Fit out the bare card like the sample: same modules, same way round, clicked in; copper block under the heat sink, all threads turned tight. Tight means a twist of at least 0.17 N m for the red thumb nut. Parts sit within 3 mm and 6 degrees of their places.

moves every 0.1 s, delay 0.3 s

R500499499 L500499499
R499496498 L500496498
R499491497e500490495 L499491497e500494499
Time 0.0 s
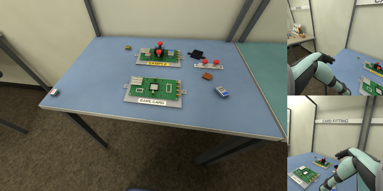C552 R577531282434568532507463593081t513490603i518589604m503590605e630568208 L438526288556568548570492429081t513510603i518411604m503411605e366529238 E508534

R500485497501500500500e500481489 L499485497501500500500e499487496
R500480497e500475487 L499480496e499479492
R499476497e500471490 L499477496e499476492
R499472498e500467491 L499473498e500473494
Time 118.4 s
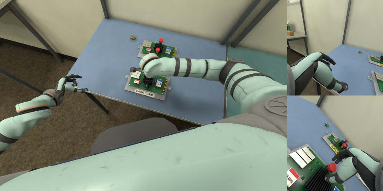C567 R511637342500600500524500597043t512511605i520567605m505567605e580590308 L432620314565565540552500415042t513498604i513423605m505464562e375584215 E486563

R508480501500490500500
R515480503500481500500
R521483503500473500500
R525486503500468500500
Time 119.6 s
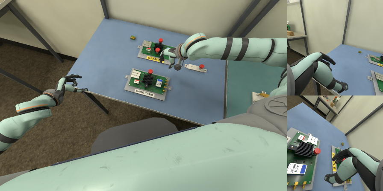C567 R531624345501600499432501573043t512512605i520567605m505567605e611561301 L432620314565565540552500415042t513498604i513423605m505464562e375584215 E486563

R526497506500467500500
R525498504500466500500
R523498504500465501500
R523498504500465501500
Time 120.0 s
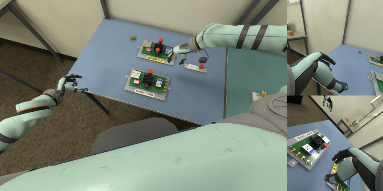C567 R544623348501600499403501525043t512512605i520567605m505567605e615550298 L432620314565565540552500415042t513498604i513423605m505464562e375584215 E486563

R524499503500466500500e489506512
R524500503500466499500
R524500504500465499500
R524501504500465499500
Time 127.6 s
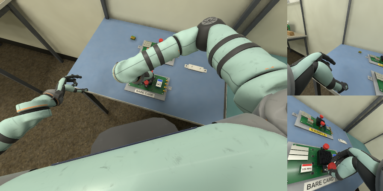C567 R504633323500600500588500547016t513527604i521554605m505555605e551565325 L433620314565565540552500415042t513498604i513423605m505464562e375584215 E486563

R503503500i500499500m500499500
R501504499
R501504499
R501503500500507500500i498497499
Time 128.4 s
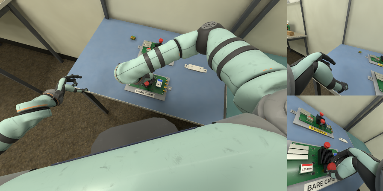C567 R505636323500600500590500543019t512524605i521555606m505556605e551568325 L433620314565565540552500415042t513498604i513423605m505464562e375584215 E486563

R501499500500551501500t503525490i497486495m500489495e503499501
R502499500500551500500t503522491i498487496m500490496
R502499499500550500500t503520492i498488496
R501499499500551501500t503518494i498491497m500492497
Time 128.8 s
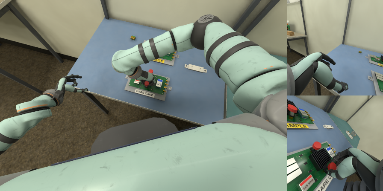C567 R505636323500600501596501473016t512526604i521555605m505555605e548563326 L433620314565565540552500415042t513498604i513423605m505464562e375585215 E486563

R502499500500551501500t503514496i498492498m500494498
R502499499500550501500t502512496i498493498m500495498
R502499499500550500500i498493498
R502499499500550500500t502511497m500496499
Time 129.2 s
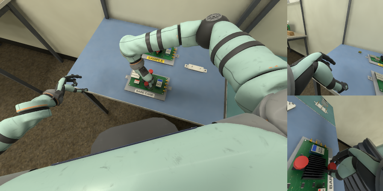C567 R505636323500600501557501418016t512526604i521554605m505555605e553563326 L433620314565565540552500415042t513498604i513423605m505464562e375584215 E486563

R501499499500551501500t502515496i498492498m500494498
R501499499500551501500t503522492i498489496m500491496e541499490
R502499499500550501500t503525491i498487496m500489496
R501500499501550500500t503523491m500490496
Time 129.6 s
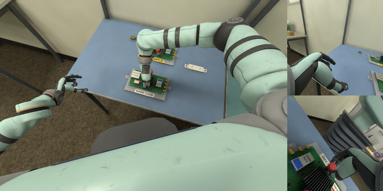C567 R505636323501600500483501401017t512525604i521555605m505555605e569565324 L433620314565565540552500415042t513498604i513423605m505464562e375584215 E486563

R501500499501551500500i497488496
R502500499501549500500t503520493i497490497m500491497
R501500498500546501500t503517494i497491497m500492497e519498490
R501500497500545501500t503515495m500493497e520522481
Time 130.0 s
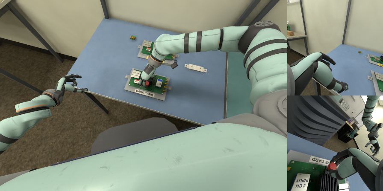C567 R505636324502600500413502451016t512526604i522554605m505555605e589562318 L432619314565565540552500415042t513498604i513423605m505464562e375584215 E486563

R501500497500547500500t503513496i498492498m500494498
R501500498501550500500t504514496m500493498
R500500499502551500500t504517494i498490497m500491497
R500499499502552500500t504519493i498488496m500490496
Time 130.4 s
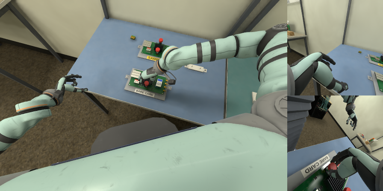C567 R506636323501600499401501511017t511526604i521554605m505555605e596564314 L433619314565565540552500415042t513498604i513423605m505464562e375584215 E486563

R500499499502552499500t503518494
R499500499501552499500i498489497
R499499499501552499500t503519494m500491497
R500499499501551499500
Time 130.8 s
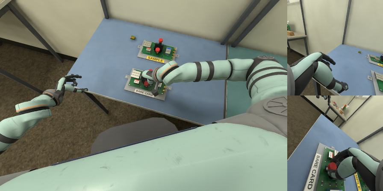C567 R505636323500600498444501583017t512526604i521555605m505556605e592589302 L432619314565565540552500415042t513498604i513423605m505464562e375584216 E486563

R498498500502551499500t503518494i497490497m500492497e431556438
R499499500501544498500t503516495i497492498m500493498
R501499498500525498500t504513496i498495498m500495498
R501499498501508498500t503510497i499496499m500497499
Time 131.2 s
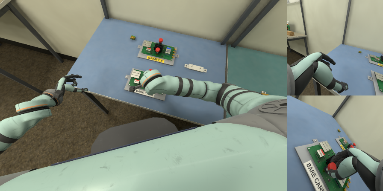C567 R505636323498600499519501598017t512525605i521554605m505555605e568614283 L432619314565565540552500415042t513498604i513423605m505464562e375584215 E486563

Rt502507498i499495499m500497499
R501499499t502509498i499494499m500496499
R501499499500499500500t501507498i499495499m500497499
R501498499500497500500t500502500i500499500m500499500
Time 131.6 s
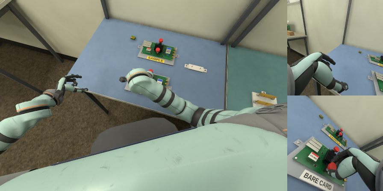C567 R506636323499600500550501587018t512525604i521555606m505556605e558619273 L433620314565565540552500415042t513498604i513423605m505464562e375584216 E486563

R501498500500493500500t500499500i500501500m500501500
R501498500500486500500i500502500m500502500
R501498500500477500500t500498500i500502500m500502500
R501499500500463500500t500498500i500503500m500503500
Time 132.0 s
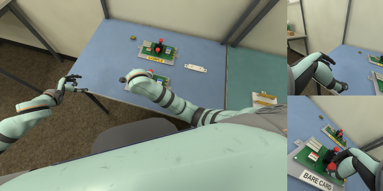C567 R505636323499600500547500588019t512524605i521556606m505556605e560618275 L433620314565565540552500415042t513498604i513423605m505464562e375584216 E486563

R502499499499451500500t500494500i499505500m500504500
R503499499499447500500i499503500
R502498500499447500500t500496500m500501500
R501497500499446501500t500499500
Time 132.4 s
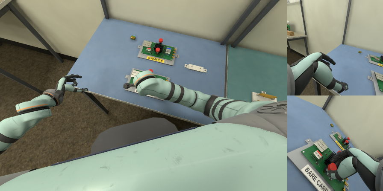C567 R505636323500600500513500599023t512522605i521558606m505558605e574610288 L433620314565565540552500415042t513498604i513423605m505464562e375584216 E486563

R501498499499446501500i500500499
R501498499499446500500
R501498500499447501500
R500498501499451501500e488447530
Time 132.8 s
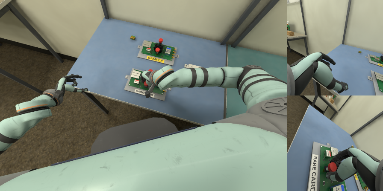C567 R505637323501600500430501572031t512518605i520561606m505561605e596581305 L432620314565565540552500415042t513498604i513423605m505464562e375584215 E486563

R500497502499455501500
R501497503499456500500
R499497502500455500500
R498497499499452501500
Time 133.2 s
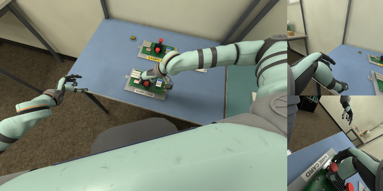C567 R505637322501600500401501511030t512518605i520561605m505561605e595565314 L432620314565565540552500415042t513498604i513423605m505464562e375584215 E486563

R499498499499449501500e469510511
R500498499500447500500
R499498499500446500500
R499499499500447500500
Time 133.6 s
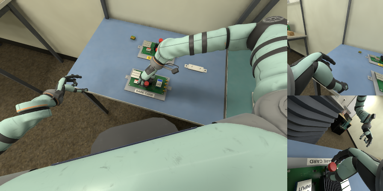C567 R506636323501600500422501437030t512518605i520561605m505561605e582562321 L432620314565565540552500415042t513498604i513423605m505464562e375584215 E486563

R499499499500447499500e455499508
R500498499501447499500
R500498499501447499500
R500499499501447499500
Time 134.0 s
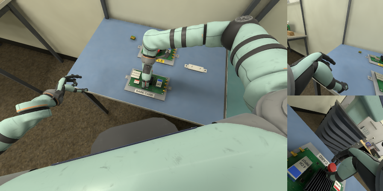C567 R505636323499600500492500400030t512518605i520561605m505561605e564563325 L433620314565565540552500415042t513498604i513423605m505464562e375584215 E486563

R501499500501447499500
R501499499501447500500
R500499499501446500500
R501499499501447500500
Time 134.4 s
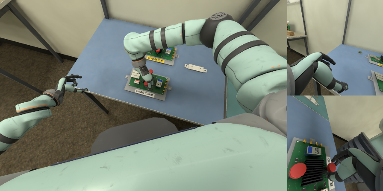C567 R505636323499600500566500425030t512518605i520561605m505561605e551562326 L433620314565565540552500415042t513498604i513423605m505464562e375584215 E486563

R501499499501447500500
R501499499501447500500
R501499499501448500500
R501499498500448500500
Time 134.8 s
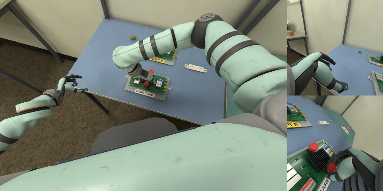C567 R505636323499600499600501498030t512518605i520561605m505561605e548564325 L433620314565565540552500415042t513498604i513423605m505464562e375584215 E486563

R502499499500448500500
R502499499501460500500
R502499499501482501500
R501500499500496501500
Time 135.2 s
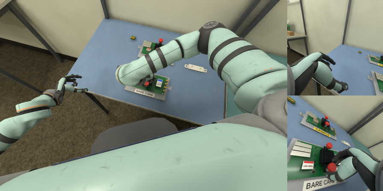C567 R505636323500600499577501564030t512518605i520561605m505561605e554569324 L433620314565565540552500415042t513498604i513423605m505464562e375584215 E486563

R500499499500500500500
hold
R501499499
hold
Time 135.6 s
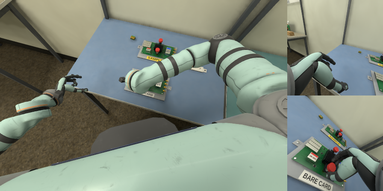C567 R505636323499600500549501587030t512518605i520561605m505561605e563575321 L432620314565565540552500415042t513498604i513423605m505464562e375584215 E486563

hold
R502500499
R502500499
hold
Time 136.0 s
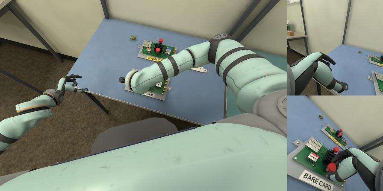C567 R505636323500600500549500587030t512518605i520561605m505561605e563575321 L433620314565565540552500415042t513498604i513423605m505464562e375584215 E486563

hold
Rt500506500i500496500m501495500
hold
Rt500506500i500496500m500495500
Rt500504500i500496500m500496500
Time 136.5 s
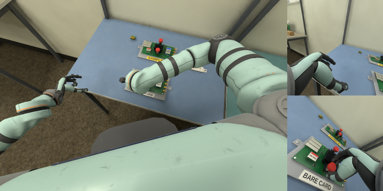C567 R505636323500600500550500587030t512518605i520561605m505561605e563576321 L433620314565565540552500415042t513498604i513423605m505464562e375584215 E486563

Rt501506499i499498500m500497499
Rt502519493i499492498m500491496
Rt504530486i498486495m499486493
Rt504530486i498486495m499486493
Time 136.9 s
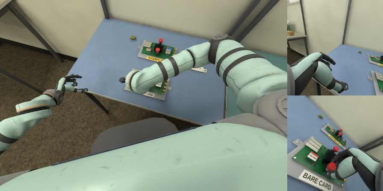C567 R505636323500600500550500587020t512524605i520556605m506555606e563576321 L433620314565565540552500415042t513498604i513423605m505464562e375584215 E486563

R501498500500507500500i498485495m499486493
R500497501500520500500t504530486
R500497501500533500500t504529486
R500497501500544500500t504526488i497488496m499488495
R500497501500550500500t504522491i497491497m500490496
R501497501501552500500t504518493i498492497m500492497
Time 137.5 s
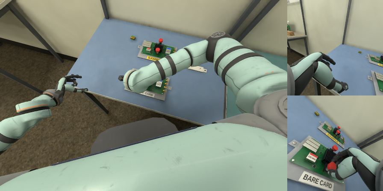C567 R505637323500600500566501575016t512526604i521555605m505554604e556571324 L432620314565565540552500415042t513498604i513423605m505464562e375584216 E486563

R501497500500553500500t504517494i499492498
R501497500500552500500m500492497e496494501
R502497501500552500500t504521492i498491497m500491496
R502497501500552500500t504522492i498490497m500490496
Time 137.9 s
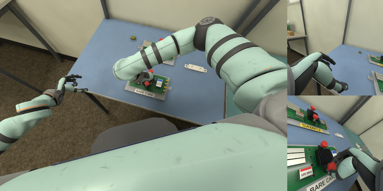C567 R505637323500600500600500510017t511525604i520555605m505554605e547563326 L433620314565565540552500415042t513498604i513423605m505464562e375584215 E486563

R502497500500552500500
R502497500500552501500t505524490i499489496m499489495
R502497500500552501500
R502497500500553500500
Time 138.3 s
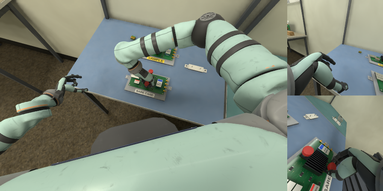C567 R505636323500600500583500445017t511525604i520555605m506554605e549562326 L433620314565565540552500415042t513498604i513423605m505464562e375584215 E486563

R502497499500552500500
R503497499500552500500t505526489i498488496m500488495
R503497499500552501500t505527488e543498492
R502497499500552501500
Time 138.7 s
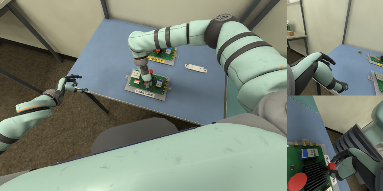C567 R505637323501600500519500402016t511526604i521555605m505554605e560563325 L433620314565565540552500415042t513498604i513423605m505464562e375584215 E486563

R502497498500552500500t506525489
R502498498500552500500
R502498498501550501500t506523490i497489496m499489495
R502498498501546501500t505522491
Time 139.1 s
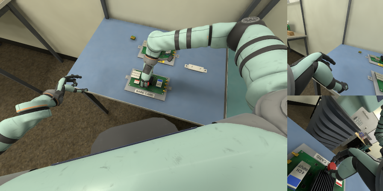C567 R505637323501600500444501417016t511526604i521555605m505554605e578563322 L433620314565565540552500415042t513498604i513423605m505464562e375584215 E486563

R502498497500542501500e516494493
R501498496499542501500t505525489i498486496m500488495e522524481
R500498496500544501500t505529486i498484494m500486493e521544473
R501498497501548501500t506530486m500486494e512548472
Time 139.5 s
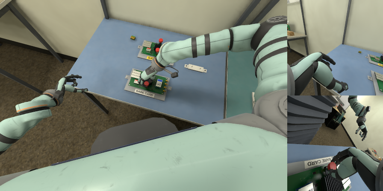C567 R506637324502600500401502485017t512526604i520556605m505554605e592558317 L433620314565565540552500415042t513498604i513423605m505464562e375584215 E486563

R500497497501550501500
R500497498501552500500
R499497498501553500500
R499497499501553500500t505527487i498485495
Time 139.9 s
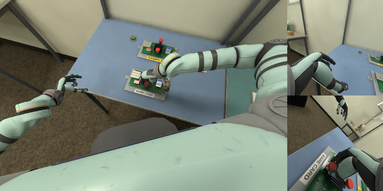C567 R506637323501600499409501542016t512526604i520556605m504554604e597573308 L432620314565565540552500415042t513498604i513423605m505464562e375584215 E486563

R499497499501552500500t504526488m500487494
R499497499502552500500t504525489i498486496m500489495
R498497500502551500500i498487496
R499497500501536500500t503524490m500490496
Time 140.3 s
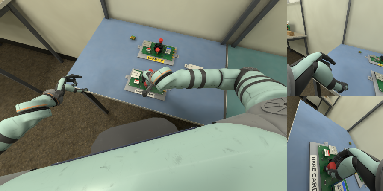C567 R506637323500600498476502597016t513526604i520556605m504554605e584600297 L432620314565565540552500415042t513498604i513423605m505464562e375584215 E486563

R500497499501516499500t504523490i499489496m501491496
Rt504522491
Rt503521492i499489496
Rt503520493i498491497m500492497
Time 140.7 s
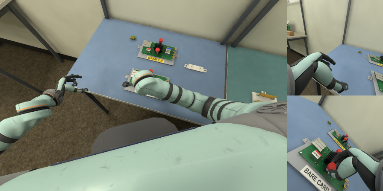C567 R505637323499600499535501594016t512526604i519555605m504554605e565616280 L433620314565565540552500415042t513498604i513423605m505464562e375584216 E486563

R500497500500498500500t501509498i499496499m499496499
R500497500500496500500t499500500i499500500m499500500
R500497499500490501500t500499500i500501500m500501500
R500498499500482501500t500499500i500502500m500502500
